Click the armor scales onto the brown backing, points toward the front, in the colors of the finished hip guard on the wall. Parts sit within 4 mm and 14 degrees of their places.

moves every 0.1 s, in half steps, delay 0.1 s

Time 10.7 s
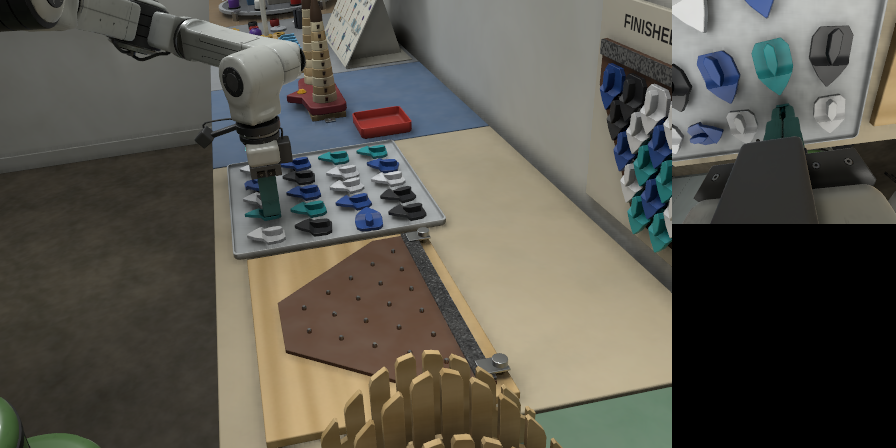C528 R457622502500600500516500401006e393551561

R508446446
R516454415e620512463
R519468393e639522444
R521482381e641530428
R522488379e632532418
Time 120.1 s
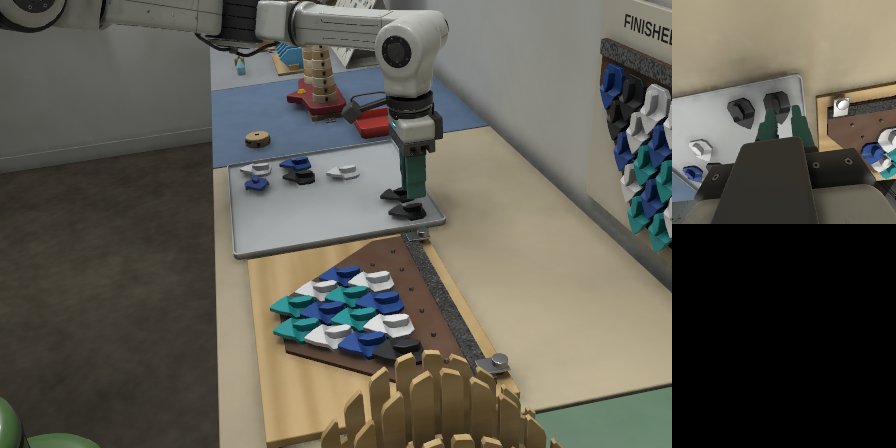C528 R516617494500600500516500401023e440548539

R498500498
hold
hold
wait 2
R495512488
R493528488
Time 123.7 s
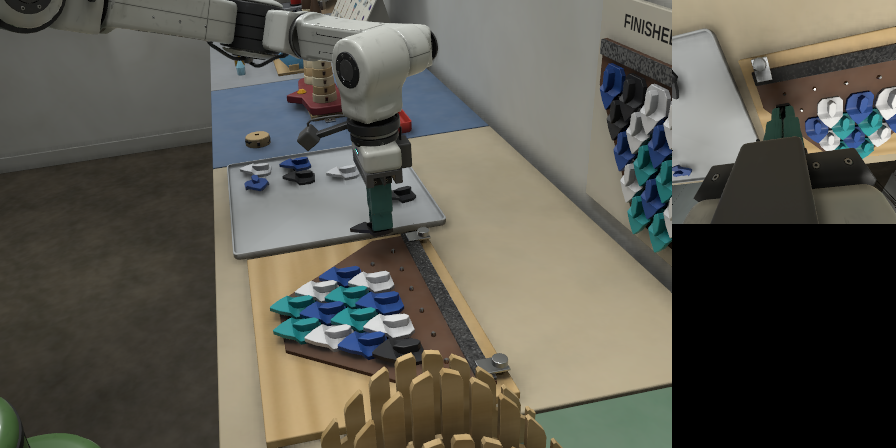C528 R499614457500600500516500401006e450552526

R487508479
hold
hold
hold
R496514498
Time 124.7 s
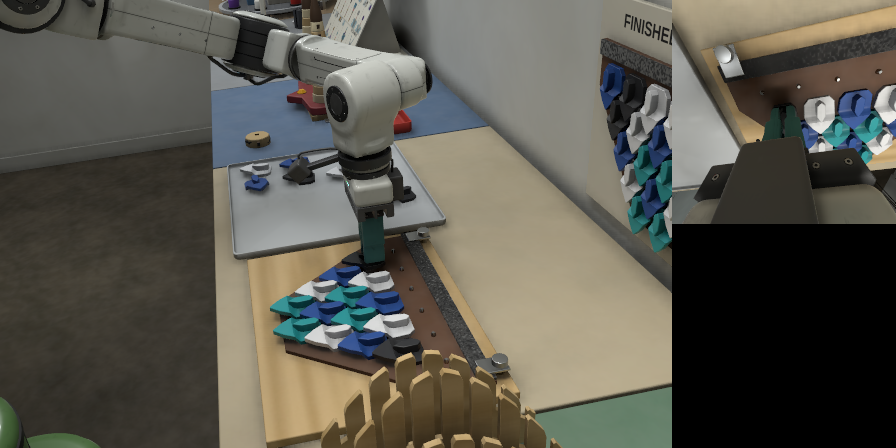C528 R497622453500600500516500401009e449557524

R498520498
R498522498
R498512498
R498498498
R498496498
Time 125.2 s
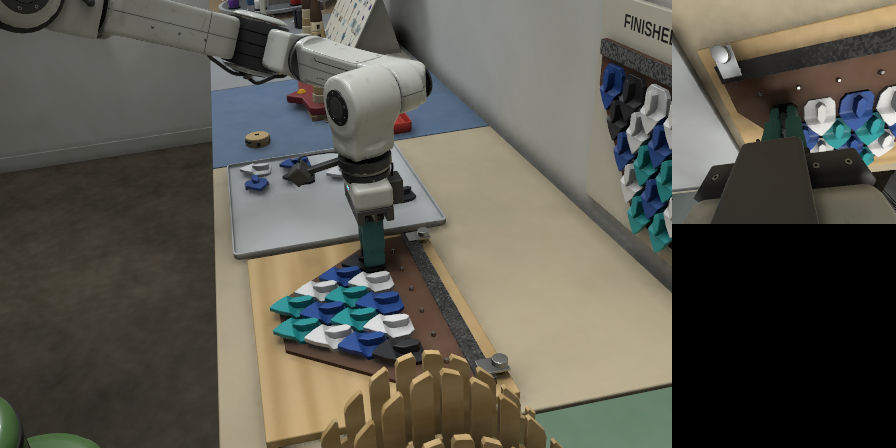C528 R497622453500600500516500401011e450556524

hold
hold
R498496498500500500512
R498498498
hold
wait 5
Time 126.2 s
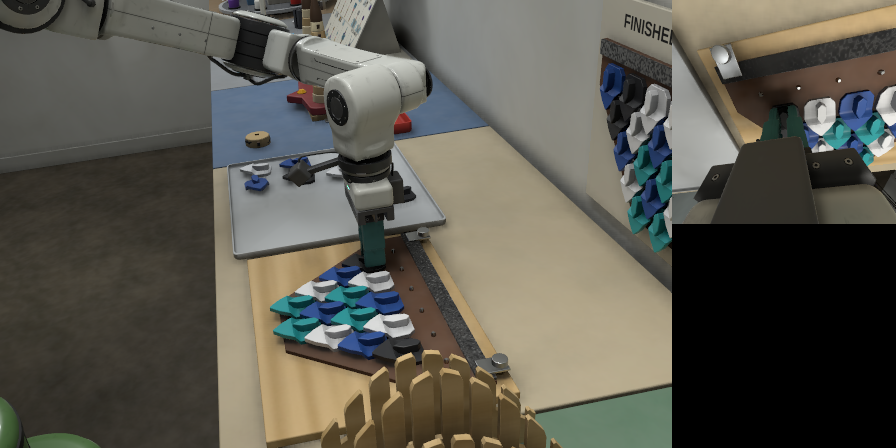C528 R497622453500600500516500401022e450556525

hold
hold
hold
R496498496
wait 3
R494484500
R490468510
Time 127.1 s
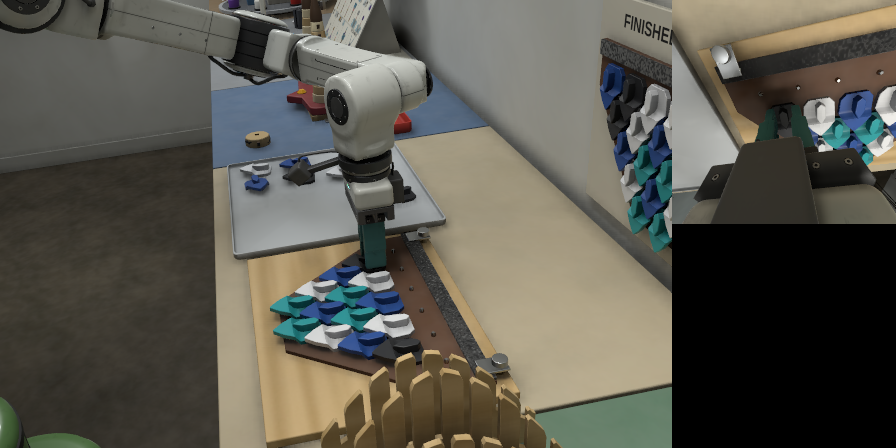C528 R497621453500600500516500401023e450555525

R472464541500490500500
R453472574500478500500e458504550
R440480595500458500500e435512565
R433486605500442500500e419520564
R431494609500432502500e409526558
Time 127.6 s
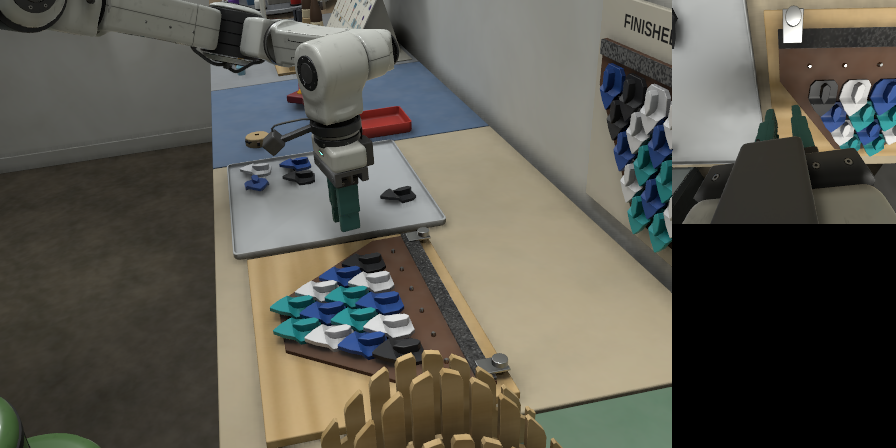C528 R485614473501600500543500410023e433555542

R431496611500430502500e404526550
R433498611500430500500e402524542
R431500611500432500500e398522533
R431502611500432502500e403520522
R433504611502430502500e407518514
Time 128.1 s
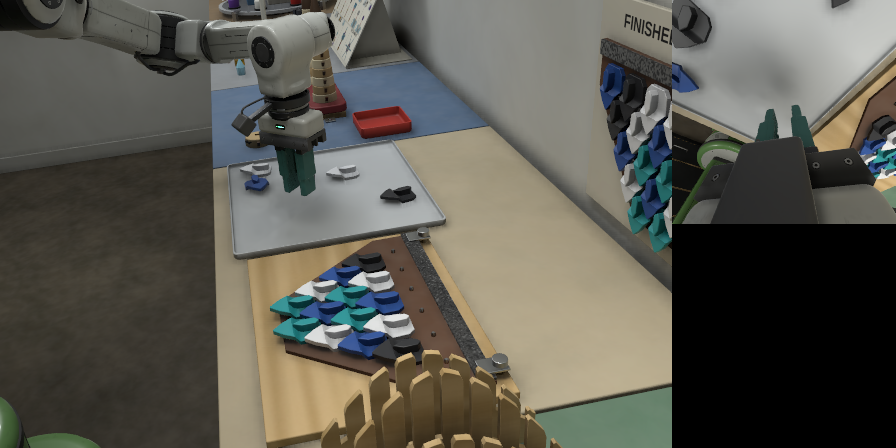C528 R467614503500600500589500454023e397559556

R433508611502430500500e412518504
R433508611500432500500e418518496
R435510605500432500500e434518491
R442514595500434500500e455518488
R455512572500450500500e487518487
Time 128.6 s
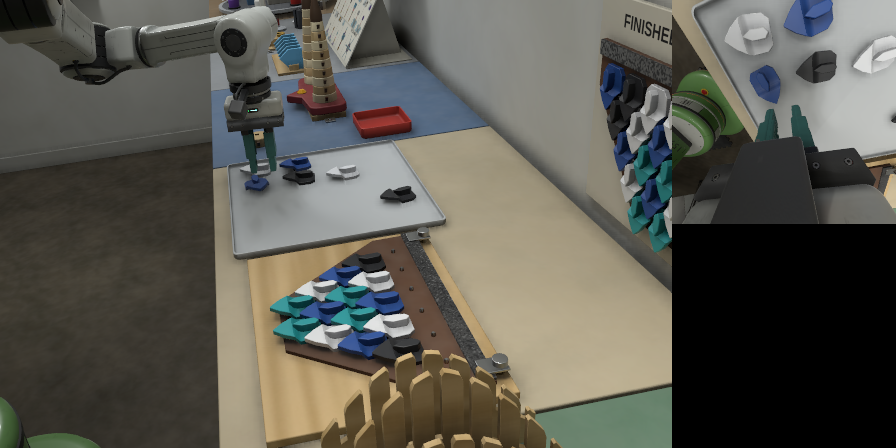C528 R450616531500600500599500516023e364562555

R470510547500470500500e514512495
R485506523500486500500e540512500
hold
hold
hold
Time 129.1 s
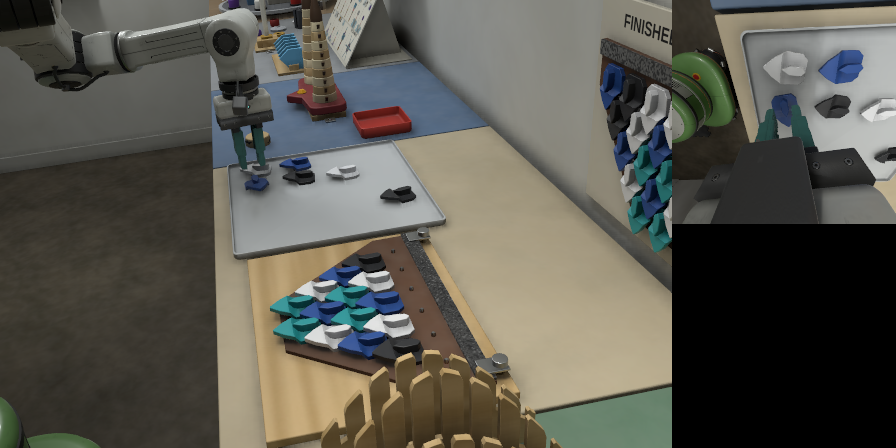C528 R446617537500600500595500530023e358563553

hold
hold
R498500502
R498500504
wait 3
R496520500
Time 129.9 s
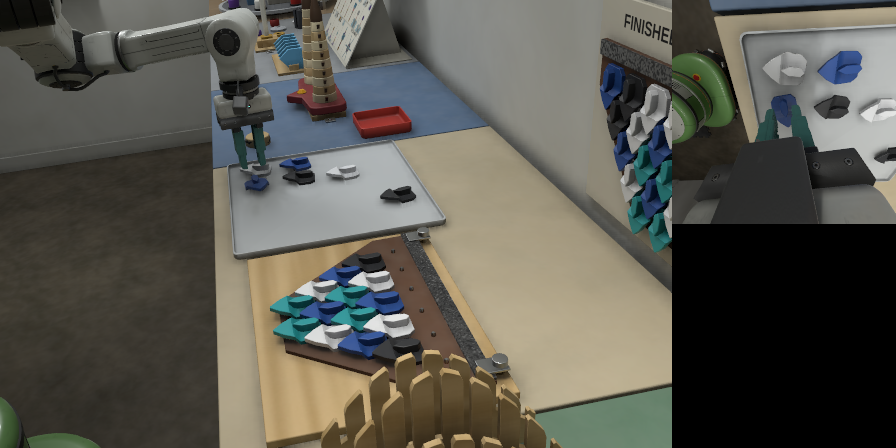C528 R446617537500600500595500530023e358563553

R494536502
R494538502
R496528502500498500477
R498518500
R498510502
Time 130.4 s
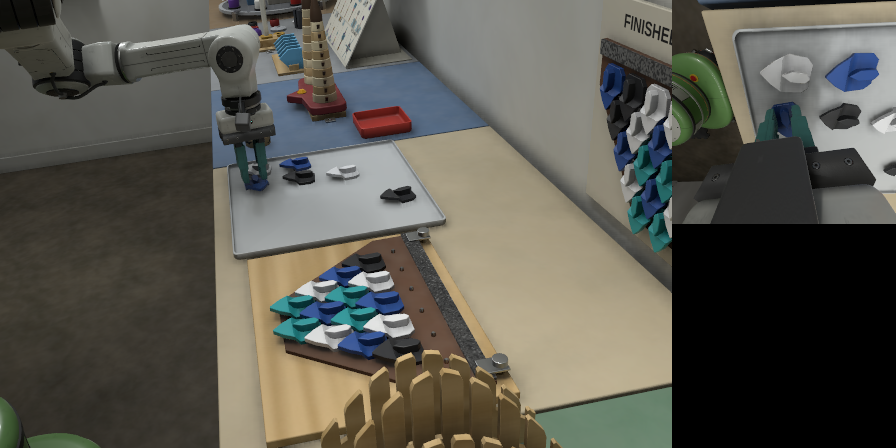C528 R446625537500600500595501531023e357567551

hold
hold
hold
hold
hold
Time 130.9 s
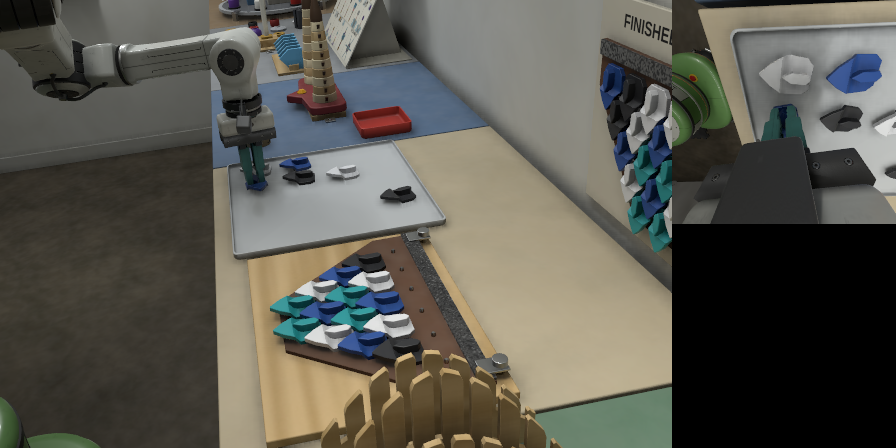C528 R446626537500600500595500531009e357567551

hold
hold
hold
R496482500
R500462494500502500500
R516452467500506500500e587492524
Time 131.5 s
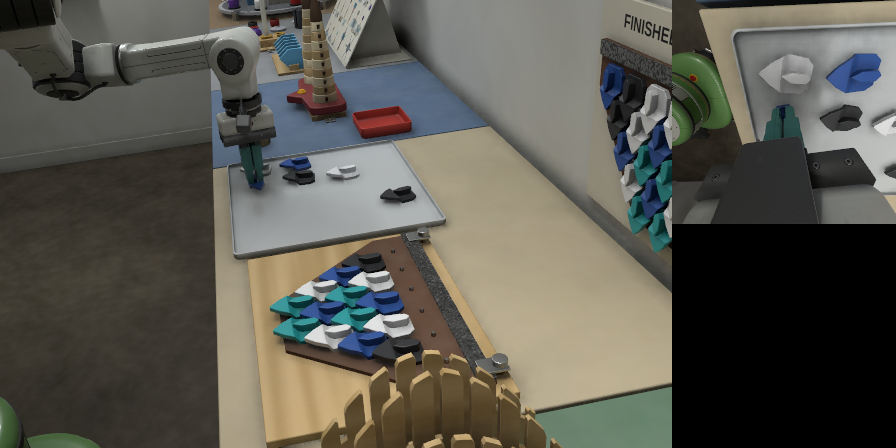C528 R446623537500600500595500530006e358566552

R531454431500514500500e617496523
R544464404500526498500e641504517
R551476388500536498500e660502509
R553484382500542500500e676482506
R553488382500544500500e681482490
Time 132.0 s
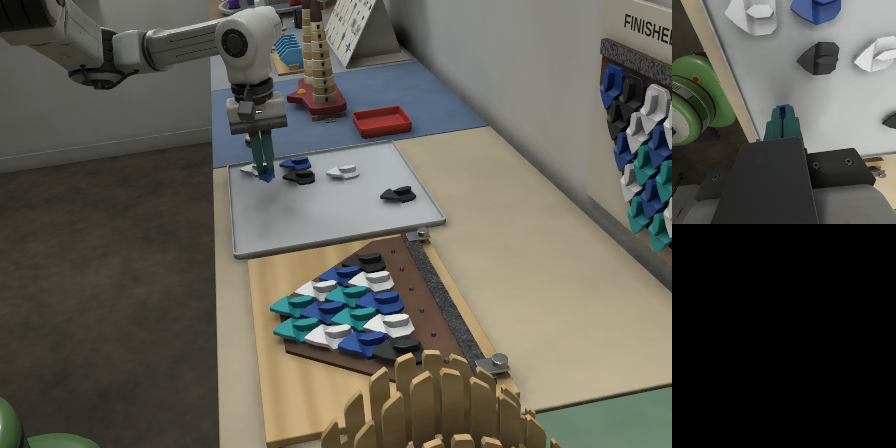C528 R457614515500600501600500509006e384562557

R556492380498544500500e676498468
R556494378498542498500e669506450
R556494378498542498500e661506433
R556496378500544500500e654502423
R554498378500544500500e644500411
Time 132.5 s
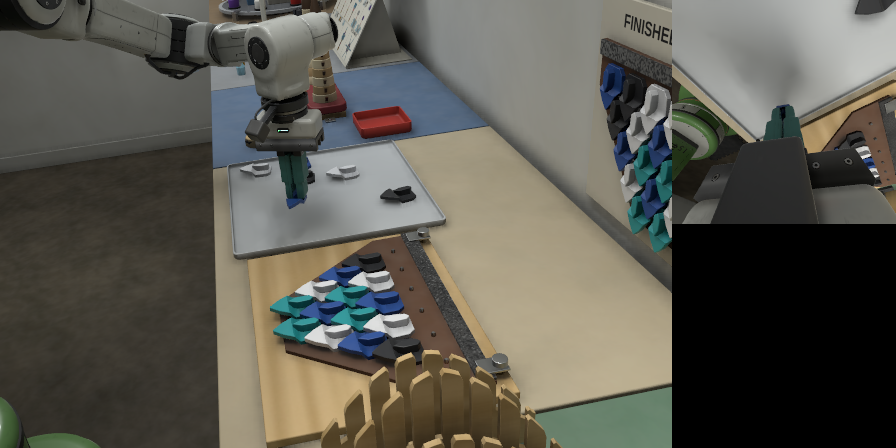C528 R473612484500600500595500469006e422560547

R554498378498544498500e631496404
R554498378498544498500e619494395
R554498378498544500500e607490391
R554500376498542500500e597488384
R554502378498542498500e586486380
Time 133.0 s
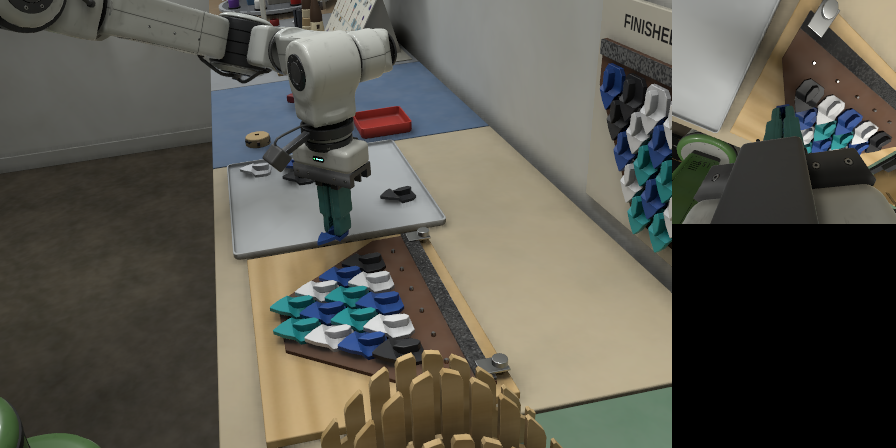C528 R489611452499600500575501434006e451556523

R556502378500544498500
R556502380500544498500
R554506378498544498500
R554506380498544498500
R551508386498542500500
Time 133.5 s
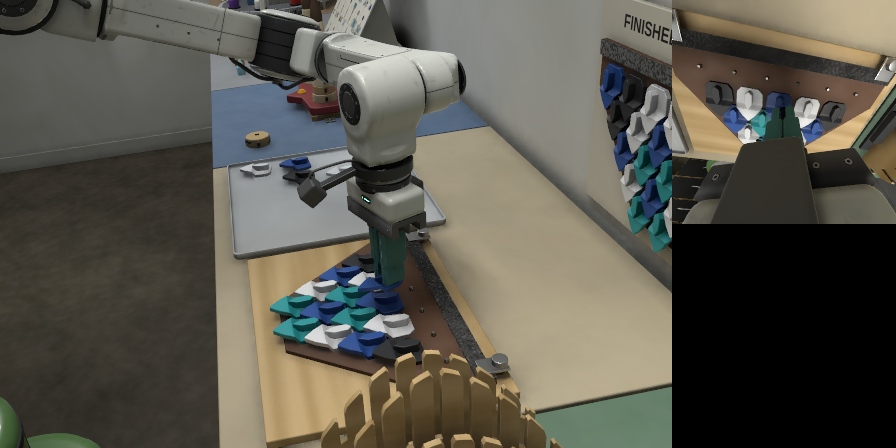C528 R504613420500600500543500410006e466551492

R545508396498540500500
R530506419498532498500
R516502447498522498500
R509500474498512498500
hold
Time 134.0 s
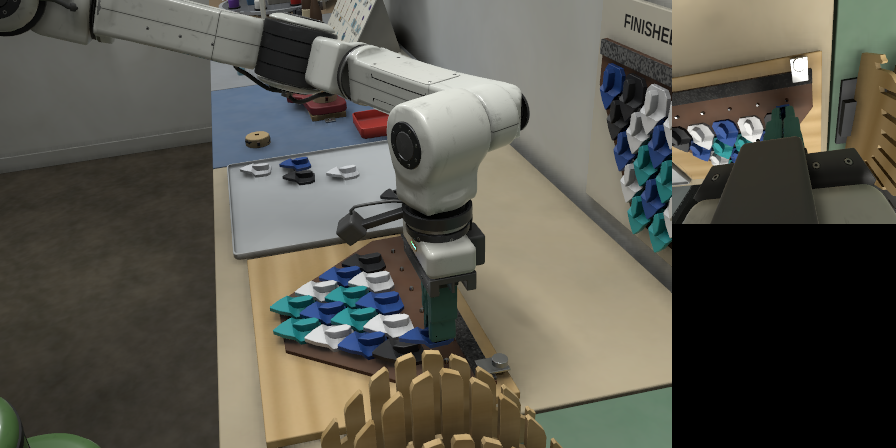C528 R514615399500600500516500401006e469548471

hold
hold
hold
hold
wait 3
R492510494
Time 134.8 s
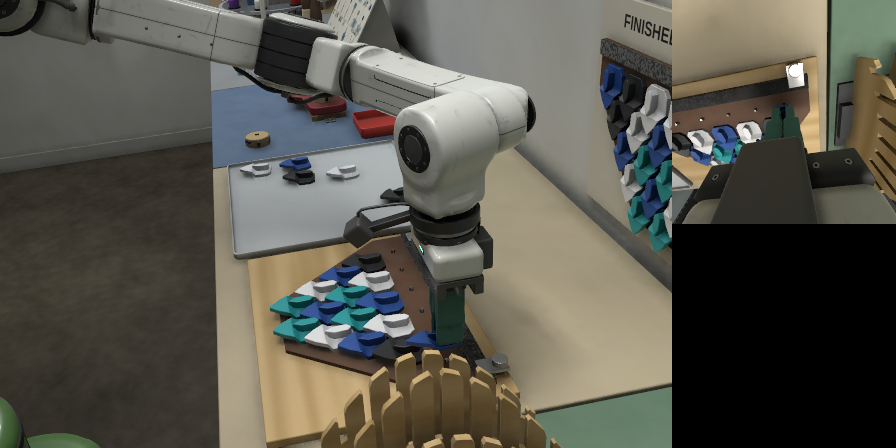C528 R515615399500600500516500401006e469548471

R492524492
R490526492
R490520492
R488516491498504500500
R488514489
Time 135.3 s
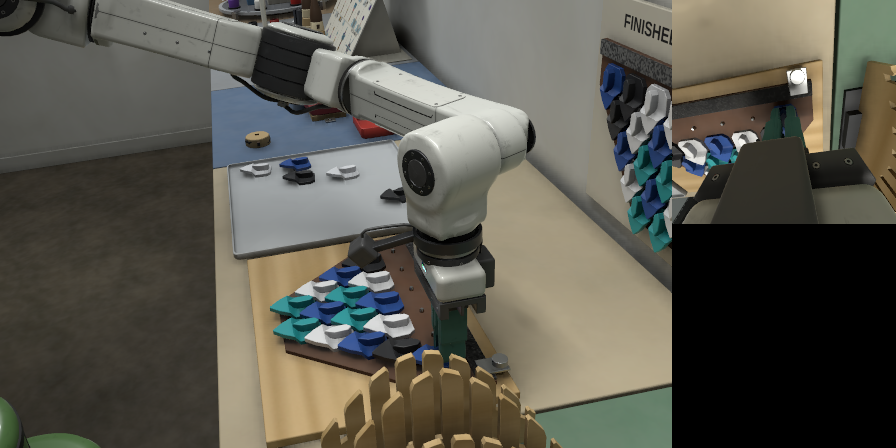C528 R515622399500600500516500401009e468551470

R488514489
R486518489
R488504489
R488492489
R488488489
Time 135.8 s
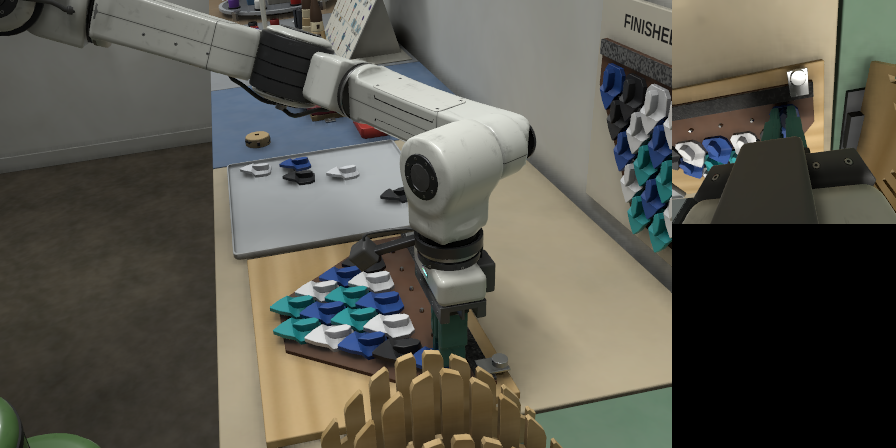C528 R515622399499600500516500401011e468552470

hold
hold
R490490492498504498512
hold
hold
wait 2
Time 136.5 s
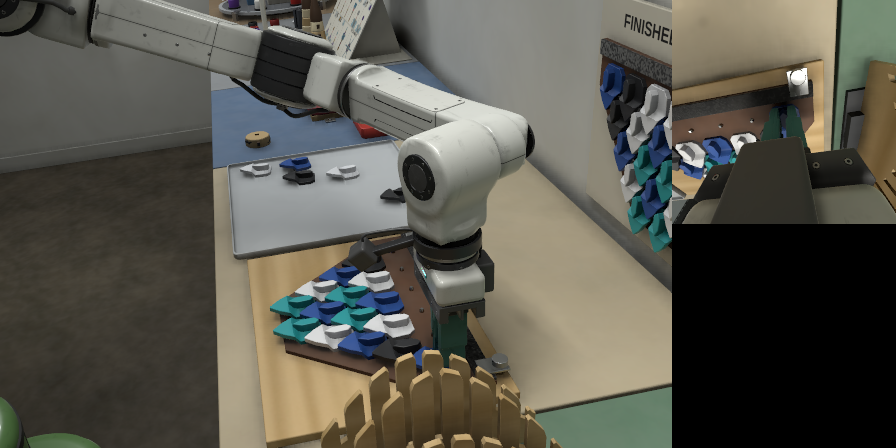C528 R515622399500600500516500401020e468551470

hold
hold
R486494489
Re500498466
hold
hold
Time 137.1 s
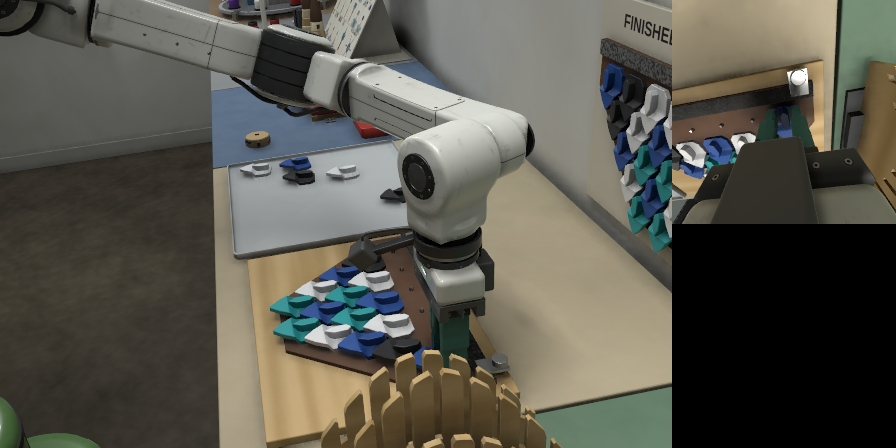C528 R515622399500600500516500401023e468550470

R488478495
R490464506
R492462542500502500500
R490470582500500500500
R493476610498498500500e490512584
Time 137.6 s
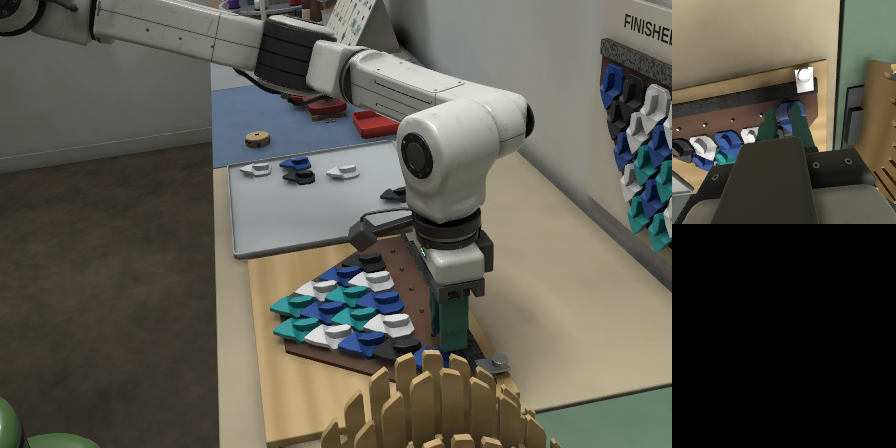C528 R516617407500600500516500401023e468549481

R492484620498498500500e486510585
R494488622500498500500e478512581
R494492622500498500500e475512575
R492494624500496502500
R494494624500496500500
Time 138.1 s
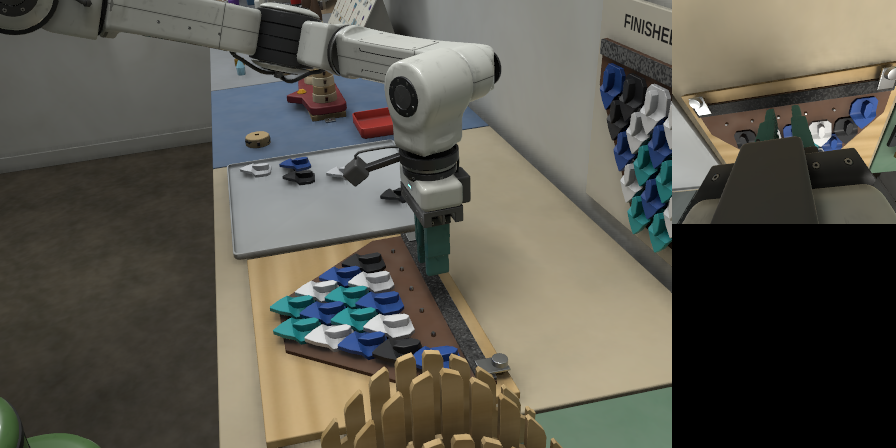C528 R515614441500600499520499402023e460550511

R492496622500498500500
R494498622500498500500e468508549
R494500622500496500500e470502543
R496500622e472504535
R494504620500498500500e475508527
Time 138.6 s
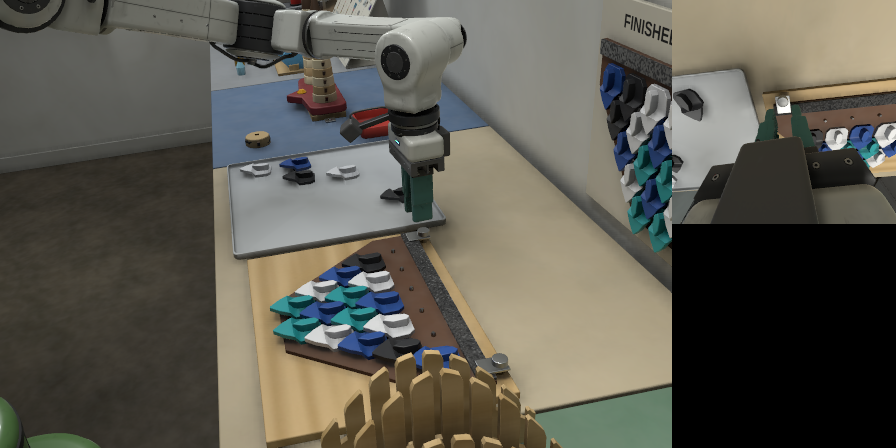C528 R515614475500600499524499403023e445550533

R495504618500498500500e479508519
R497506612500498500500e486508509
R497508600500498498500e496508500
R495508572500498498500
R496504542
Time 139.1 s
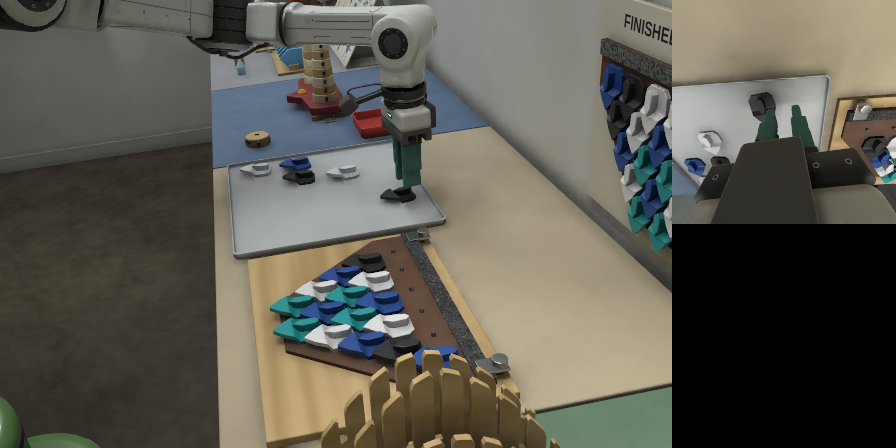C528 R514617507500600500528500404023e433550545

R497500514
hold
hold
hold
hold
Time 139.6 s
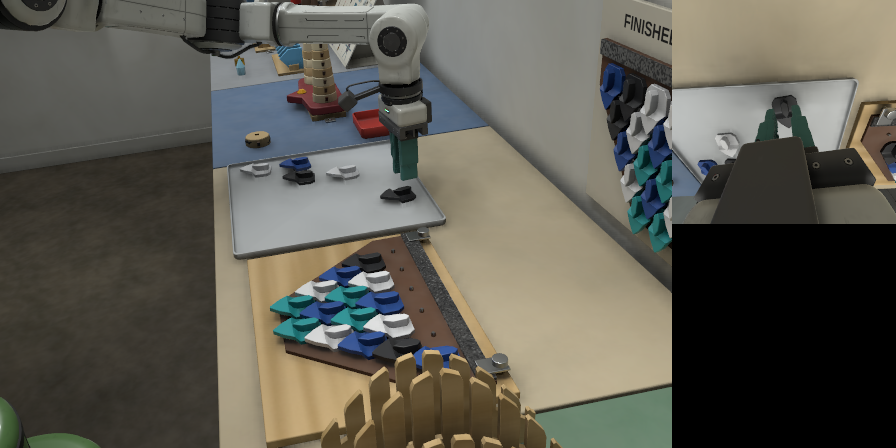C528 R514618512500600500529500404023e432550546

hold
hold
R497494486
hold
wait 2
R494514490
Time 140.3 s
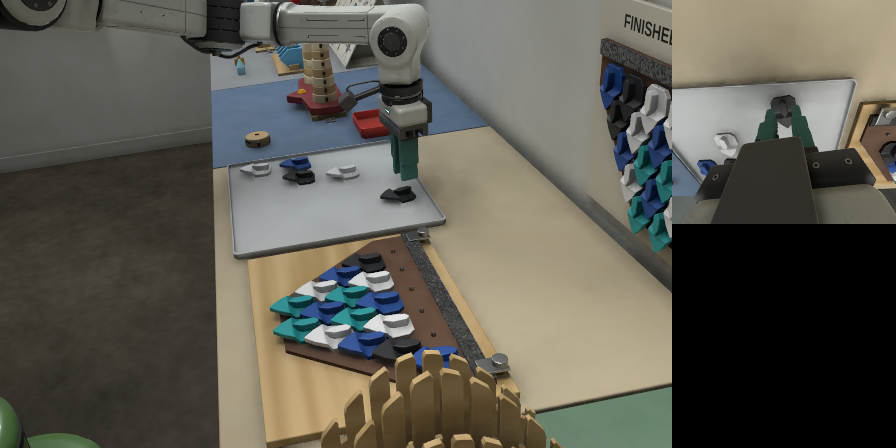C528 R514617511500600500529500404023e432550545

R492532490
R493532488
R496522490500504498477
R497512488
R497504488
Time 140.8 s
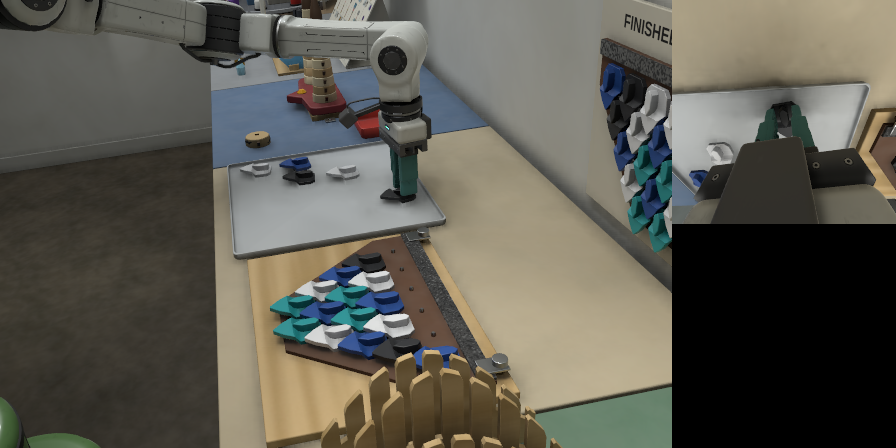C528 R514625511500600500528500404023e431554544

R497498488498502498500
hold
hold
hold
hold
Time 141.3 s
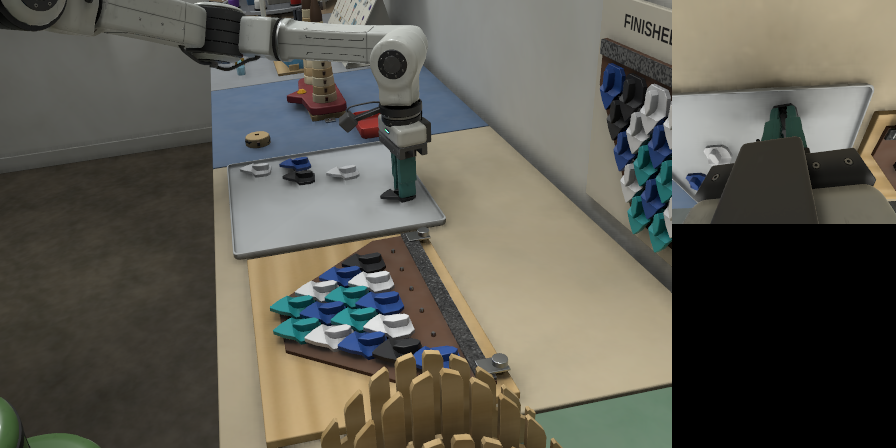C528 R514626511500600500529500404009e431555544

hold
hold
hold
R497474488
R497454482e547484470
R496442450
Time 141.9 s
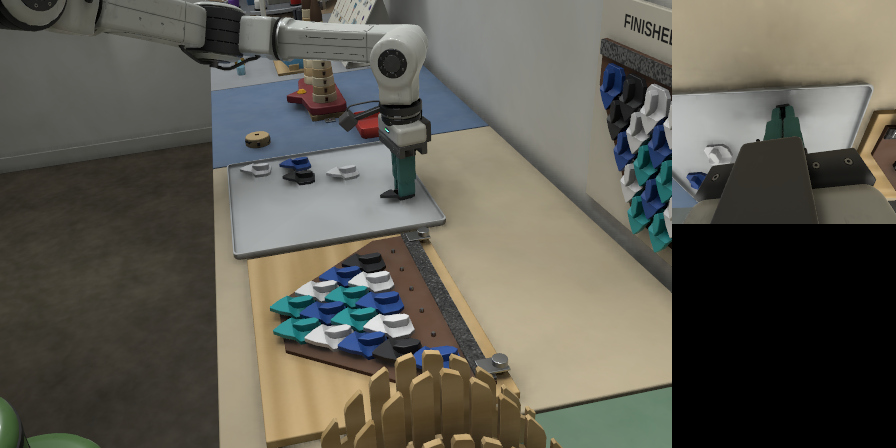C528 R514623511500600500529500404006e431552545

R496442412500504500500
R495456382500506500500
R494472366498508500500e586502420
R492482360
R492486362500506500500
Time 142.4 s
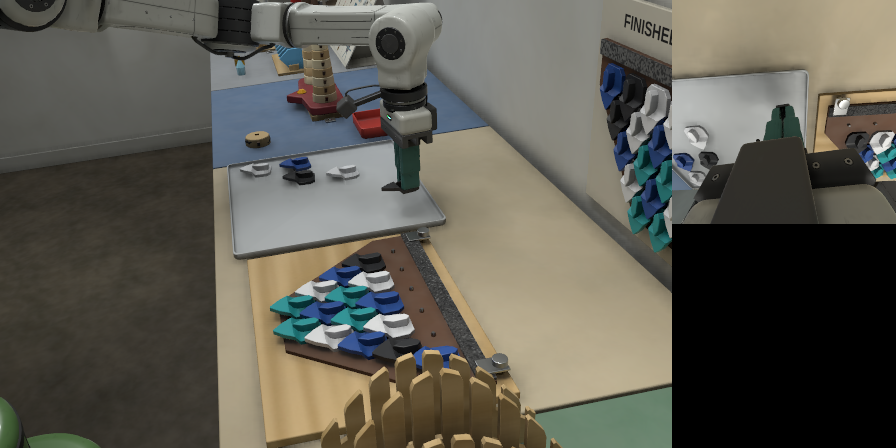C528 R514613486500600500526500403006e444549536

R494492362500506500500
R494496364500506500500e573510389
R494500364500504500500e567506385
R496502364498504500500e562508379
R494504364498506500500e554510372
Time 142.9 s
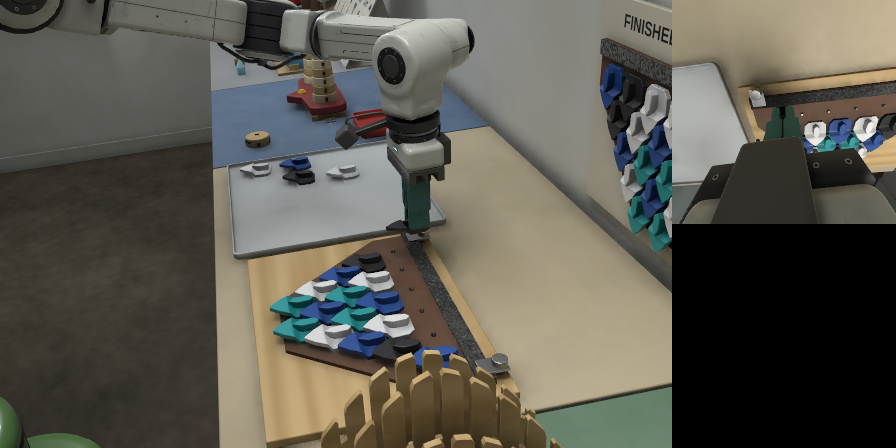C528 R513612450500600501522501402006e459549513

R494504366500506500500e546508366
R494506370500506500500e536508366
R493510382e524512373
R492510410498504498500e515510399
R493508440
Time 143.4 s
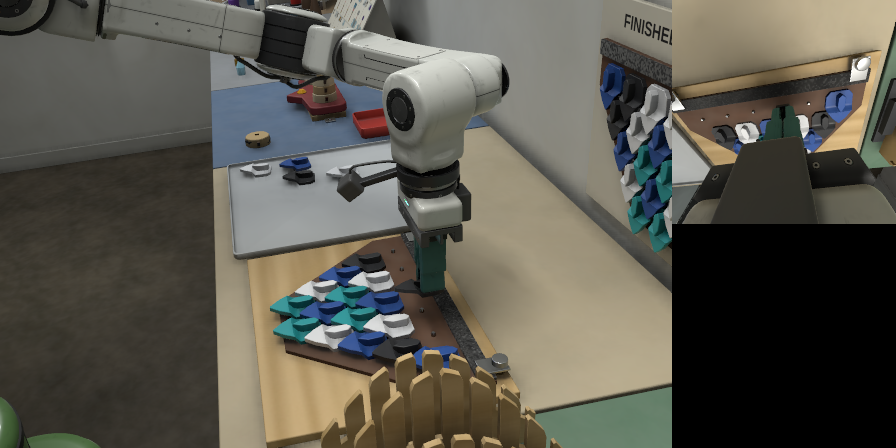C528 R513614417499600501517501401006e468549487

R495502472
R496500490
hold
hold
hold
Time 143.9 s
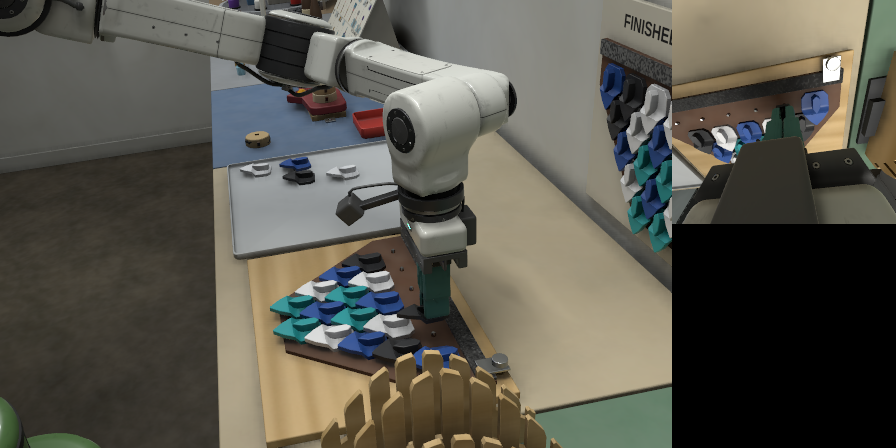C528 R513615411500600500516500401006e468549484

hold
hold
R496498500
hold
R494498498
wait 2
R494514496
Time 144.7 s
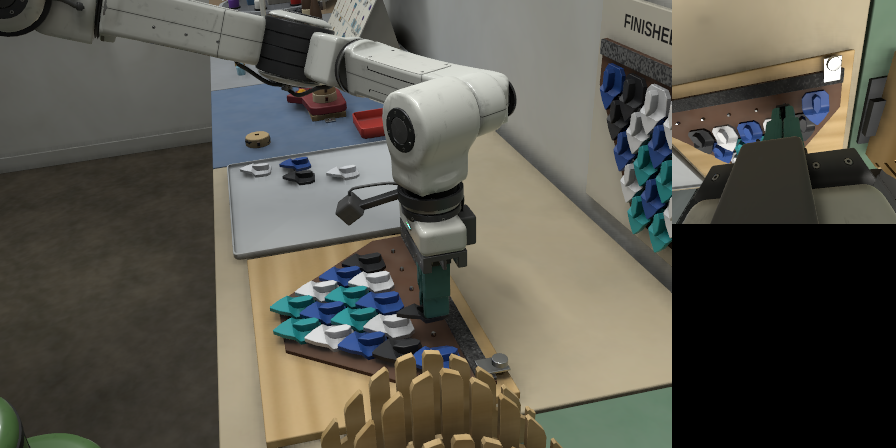C528 R513615412500600500516500401006e468549484

R492528494
R492530494
R494524496500502500500
R494520496
R494518496
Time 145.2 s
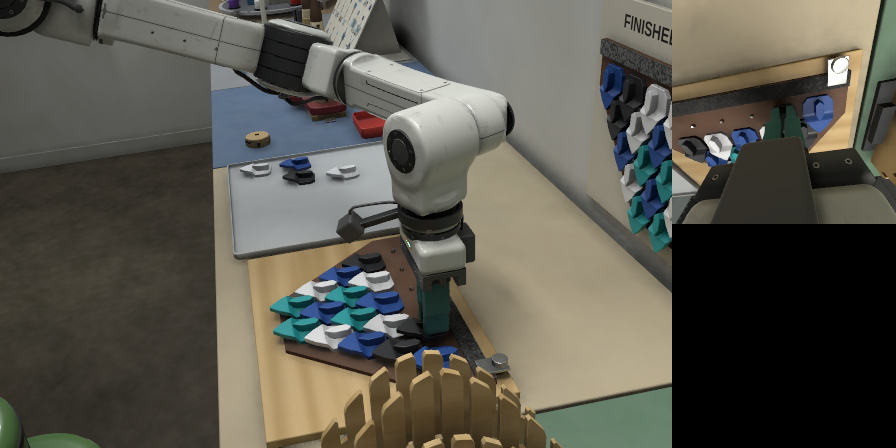C528 R513622411500600500516500401009e467553483

R492516494
R492520494
R492508494
R492496494
R492492494
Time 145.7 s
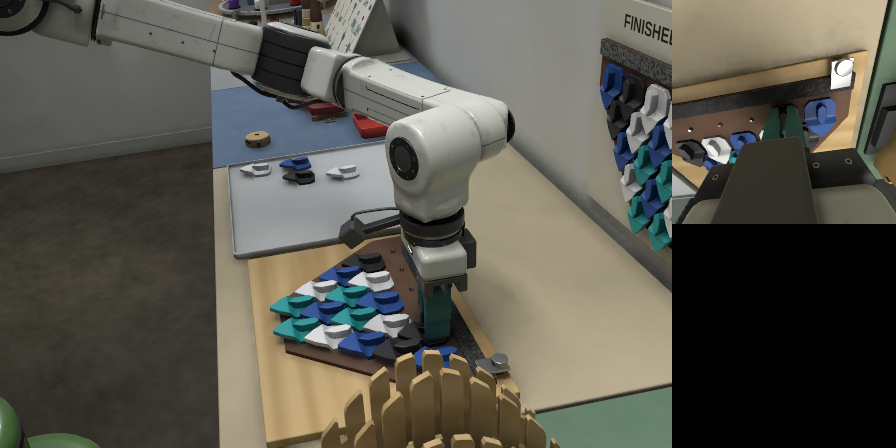C528 R513623411500600500516500401010e467553483

hold
hold
R494494496500502500512
hold
hold
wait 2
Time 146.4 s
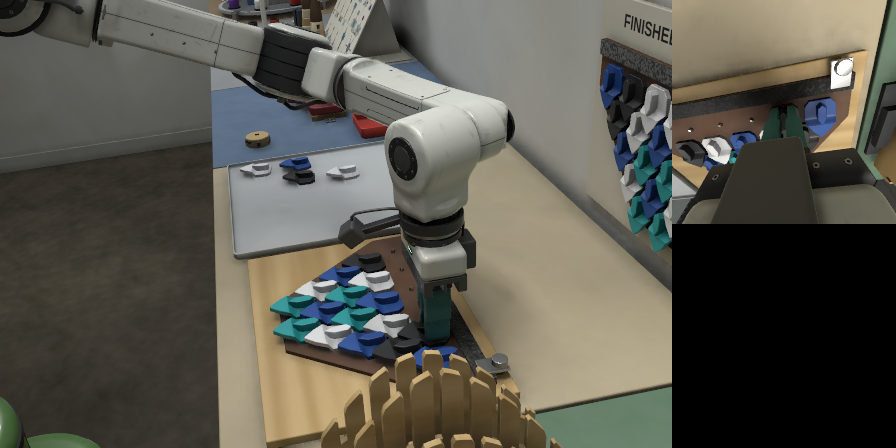C528 R513622411500600500516500401019e467553483

R492498494
hold
hold
hold
R492480502
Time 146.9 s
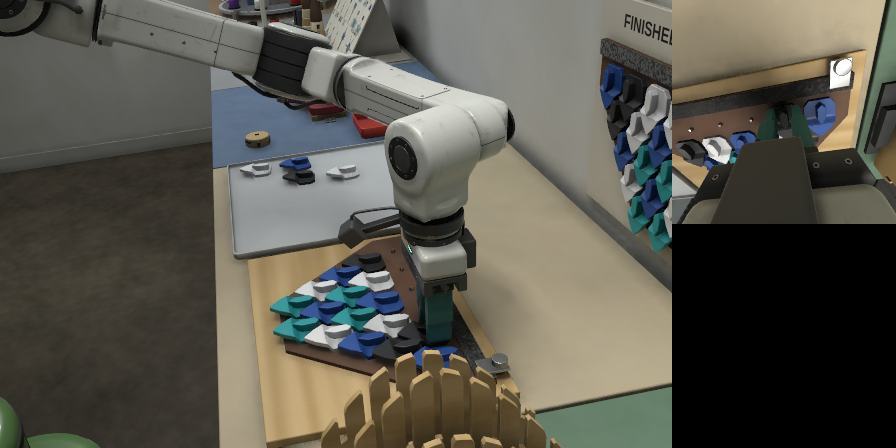C528 R513622411500600500515500401023e467553483

R491466514500500500500e504490494
R490464550e499492530
R484472589e487504565
R477480615498500500500e474514589
R474486623e466516593
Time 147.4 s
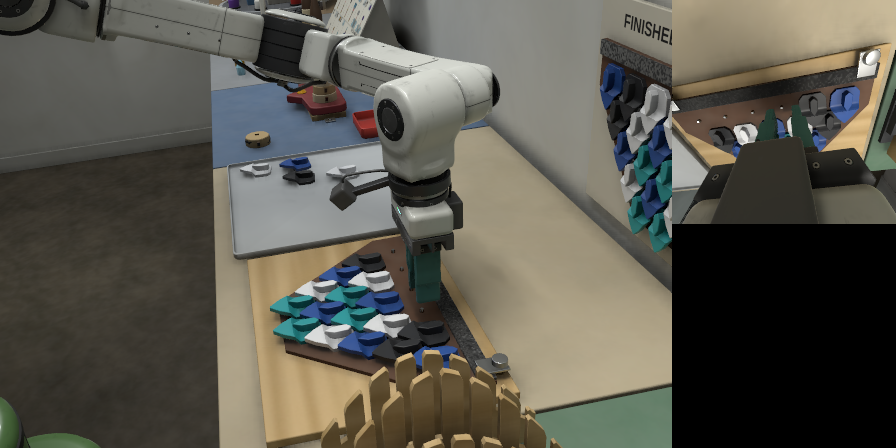C528 R510615429501600500516500401023e464551501

R476492627500498502500e460514588
R476494629e456514580
R476494629e450512576
R476498629500498500500e449510570
R478498629e447508562
